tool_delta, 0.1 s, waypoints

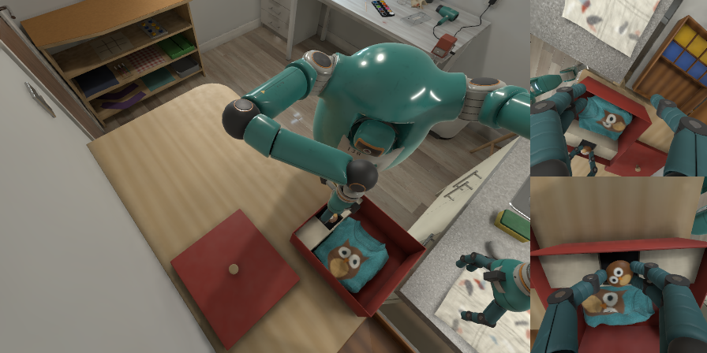R 210 699 266, -2 100 0, 76 2 65, 31, tips 0 -25 146, 12 23 146, -12 23 147. L 454 586 49, 1 100 1, -36 1 -93, 91, tips 0 55 145, 12 -53 147, -12 -53 147. Base. Camera 799, 1 87 49, 100 -1 0

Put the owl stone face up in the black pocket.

R500500501499499500486t500510497i500493498m500492498 L500500500498500500501t500500500i500500500m500500500 B500500500
